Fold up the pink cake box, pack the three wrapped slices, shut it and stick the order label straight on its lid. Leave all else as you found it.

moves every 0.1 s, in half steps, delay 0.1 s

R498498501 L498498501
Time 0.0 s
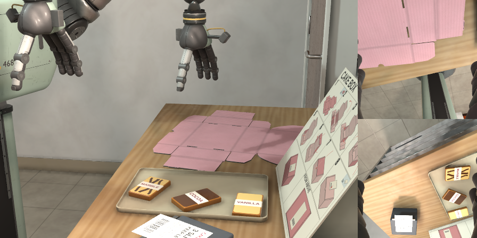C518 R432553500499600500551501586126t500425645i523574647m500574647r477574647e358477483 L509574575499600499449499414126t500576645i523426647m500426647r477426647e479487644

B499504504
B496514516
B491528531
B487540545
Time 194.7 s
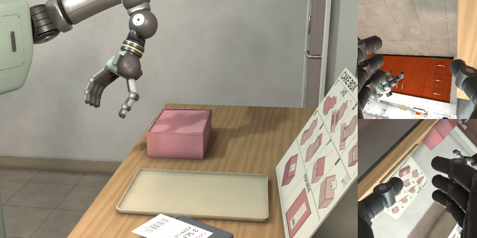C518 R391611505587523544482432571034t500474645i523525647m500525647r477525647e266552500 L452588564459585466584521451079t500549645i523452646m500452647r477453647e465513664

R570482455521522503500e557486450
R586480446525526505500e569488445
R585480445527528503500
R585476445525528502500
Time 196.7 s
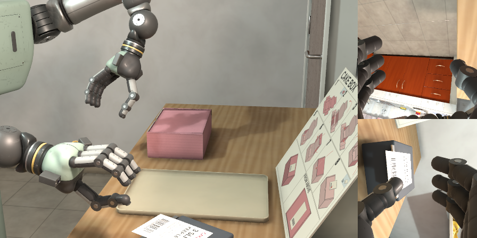C518 R474593447593524473520403485034t500474645i523525647m500525647r477525647e336548477 L453588564459585466584521451079t500549645i523452646m500452647r477453647e465512665

R497494503
R498504501
R493542501501502502500
R489576499
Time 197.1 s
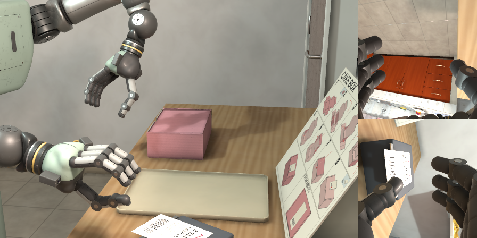C518 R474593446593524472520403485034t500474645i523525647m500525647r477525647e336548477 L452588564459585466584521451079t500549645i523452646m500452647r477453647e465513665

R499566496e531530505
R515540493499502498500
R529514491
R536504490
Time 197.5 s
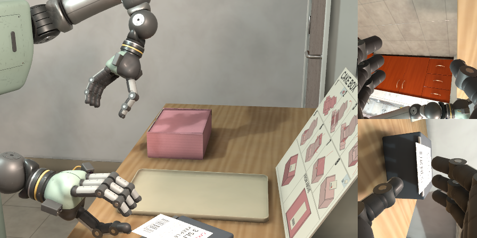C518 R474606445593524471520403484034t500474645i523525647m500525647r477525647e340553478 L452588564459585466584521451079t500549645i523452646m500452647r477453647e465513665

R539498490
R535498491
R520498496
hold
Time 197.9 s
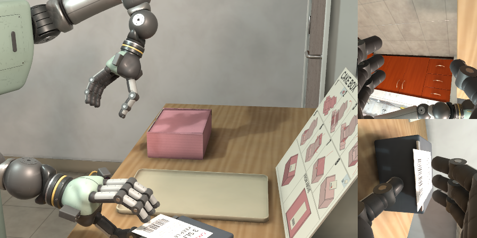C518 R482607442593524471520403484034t500474645i523525647m500525647r477525647e349556480 L452588564459585466584521451079t500549645i523452646m500452647r477453647e465513665

hold
Rt500501500i500498500m500498500r500498500
Rt500504500i500495500m500495500r500494500
Ri500495500m500495500
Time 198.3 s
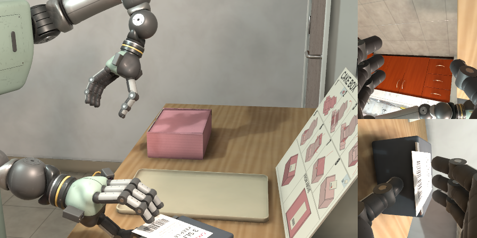C518 R483607442593524471520403484033t500474645i523525647m500525647r477525647e350556480 L452588564459585466584521450079t500549645i523452646m500452647r477453647e465513665

Rt500504500i500495500m500495500r500494500
Rt500504501i500495500m500495500r500494500
Rt500504501i500495500m500495500r500494500
Rt500505500i500495500m500495500r500494500
